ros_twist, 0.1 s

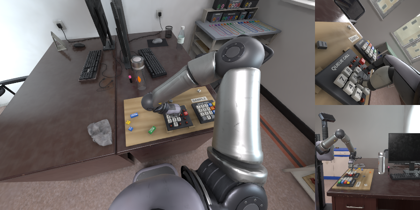R 380 -170 75, -1 -18 -98, -6 -98 18, 8, tips 13 23 105, 13 51 106, 6 37 54, -8 35 49. Base. Camera 121 -17 572, 56 -13 -82, -22 -97 0

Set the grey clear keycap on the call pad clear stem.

twist: {linear: {x: -0.061, y: 0.041, z: -0.017}, angular: {x: -0.01, y: 0.00, z: 0.09}}
gripper: {position: 0.000}
thumb: {thumb_x: 0.000, thumb_y: 0.000, thumb_z: 0.000}
index: {index_x: 0.000, index_y: 0.000, index_z: 0.000}
middle: {middle_x: 0.000, middle_y: 0.000, middle_z: 0.000}
ring: {ring_x: 0.000, ring_y: 0.000, ring_z: 0.000}
cmd_vel: {linear: {x: 0.000, y: 0.000}, angular: {z: 0.00}}
